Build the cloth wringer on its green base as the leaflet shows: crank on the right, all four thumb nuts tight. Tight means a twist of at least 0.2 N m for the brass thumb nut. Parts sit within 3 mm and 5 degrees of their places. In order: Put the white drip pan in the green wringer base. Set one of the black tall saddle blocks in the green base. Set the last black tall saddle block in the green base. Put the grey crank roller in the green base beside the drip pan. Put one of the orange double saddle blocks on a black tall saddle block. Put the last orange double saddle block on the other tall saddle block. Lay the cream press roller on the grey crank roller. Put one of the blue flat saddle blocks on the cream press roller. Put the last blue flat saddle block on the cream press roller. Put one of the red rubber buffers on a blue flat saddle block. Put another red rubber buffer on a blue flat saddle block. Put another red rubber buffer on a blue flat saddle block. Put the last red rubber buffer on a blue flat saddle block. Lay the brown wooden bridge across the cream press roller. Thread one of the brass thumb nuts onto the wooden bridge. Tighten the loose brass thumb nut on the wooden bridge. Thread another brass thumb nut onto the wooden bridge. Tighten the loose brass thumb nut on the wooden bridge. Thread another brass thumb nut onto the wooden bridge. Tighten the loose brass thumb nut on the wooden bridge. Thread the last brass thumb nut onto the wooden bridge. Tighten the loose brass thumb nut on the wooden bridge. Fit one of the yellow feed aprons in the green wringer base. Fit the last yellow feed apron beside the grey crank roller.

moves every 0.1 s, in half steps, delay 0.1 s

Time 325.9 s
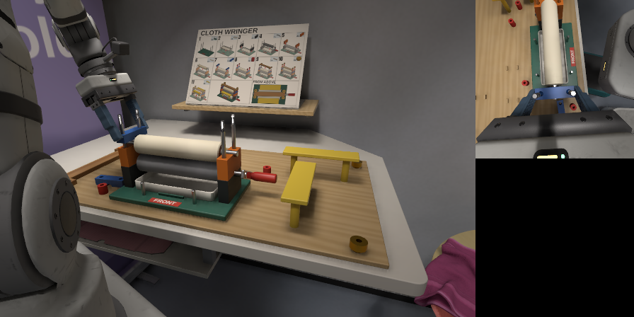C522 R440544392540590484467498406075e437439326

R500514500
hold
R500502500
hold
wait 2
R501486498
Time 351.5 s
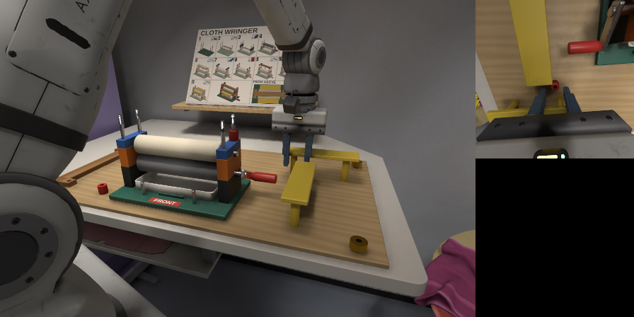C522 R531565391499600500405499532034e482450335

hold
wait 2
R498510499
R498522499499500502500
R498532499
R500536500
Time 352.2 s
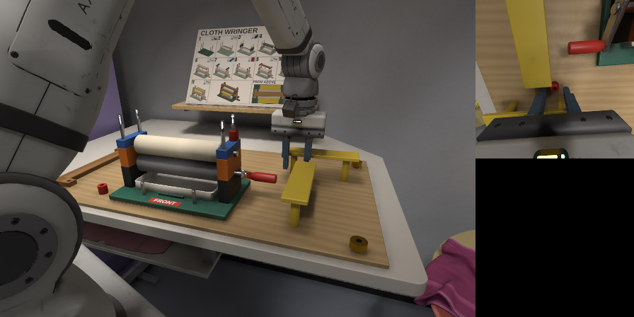C522 R530567391498600500405499532034e483451336

R500532500
R499522498
R499510498
R500502500
hold
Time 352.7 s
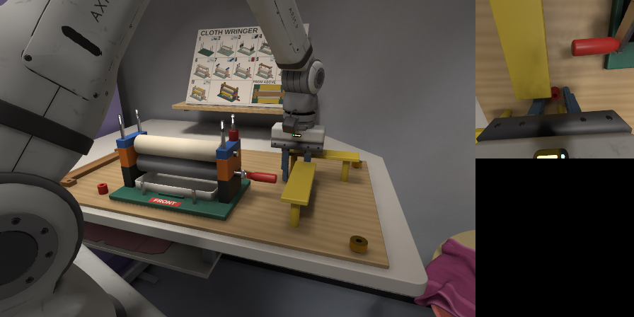C522 R530574390498600500405498532034e485453339

R500500500500500500475
hold
hold
hold
hold
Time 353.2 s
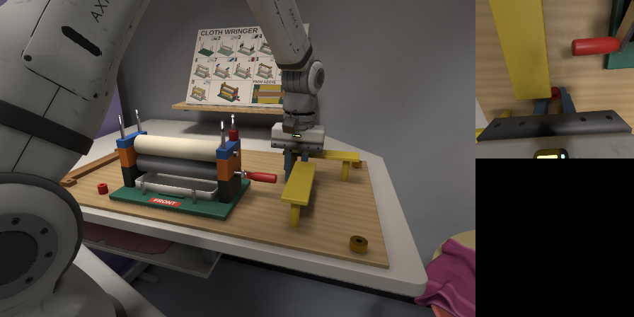C522 R530574390498600500405498532020e485453339

hold
R500494500
R500484500
R500468500
R500450500
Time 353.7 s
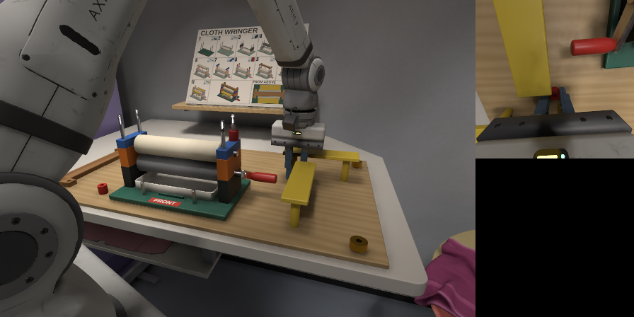C522 R530572390498600500405498532019e485453338

R500442500
R500444500
R500456500
R500470500
R500484500
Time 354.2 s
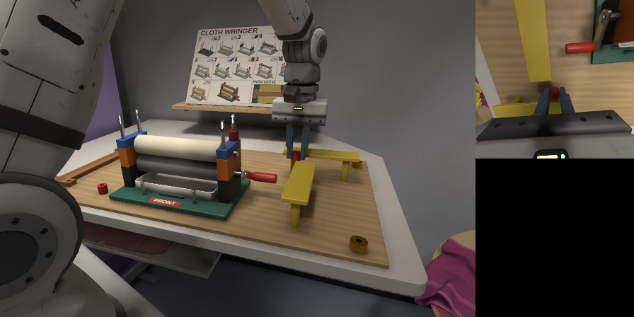C522 R530559391498600500405498532019e480448333

R500494500
hold
hold
R500486500
R498468499
R489438493
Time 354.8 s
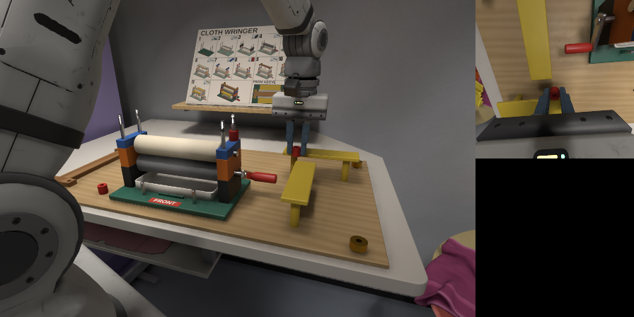C522 R530556391498600500405498532019e479447332

R479416486
R456406472
R433412457
R411428444
R400446439
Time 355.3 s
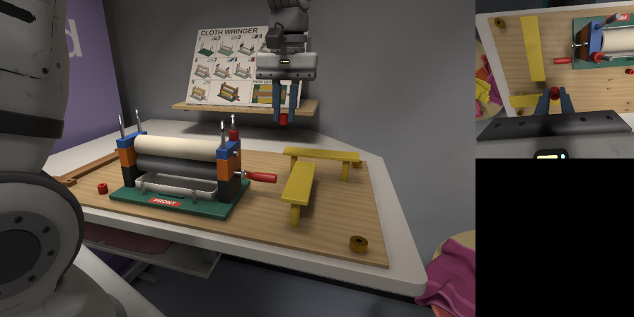C522 R520535384499600500405499532019e467440320

R401458437
R406464440
R419470447
R434478460
R457486474
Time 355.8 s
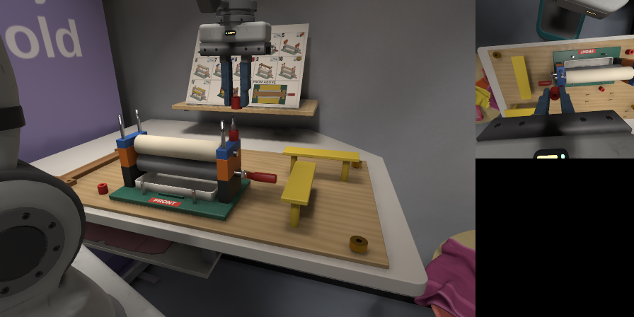C522 R496525369499600500405499532019e448434298

R473492485
R487496493
hold
hold
hold
hold
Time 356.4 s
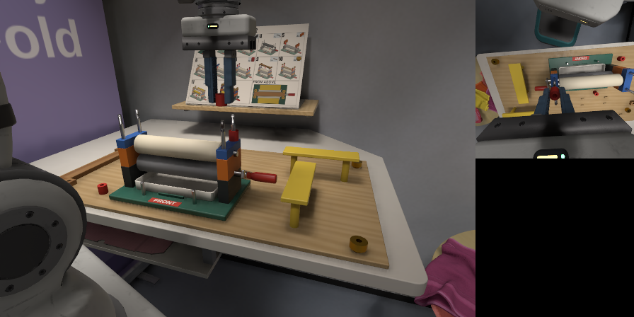C522 R491523366498600500405498532019e444434292

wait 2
R500510500
R500522500
R500530500498500499500
R500530500
R500528500
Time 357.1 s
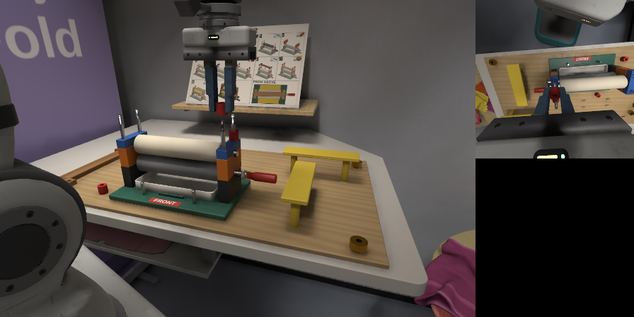C522 R491528366498600499405499532019e445434293

R500526500
R500524500
R500524500
R500522500
R500518500
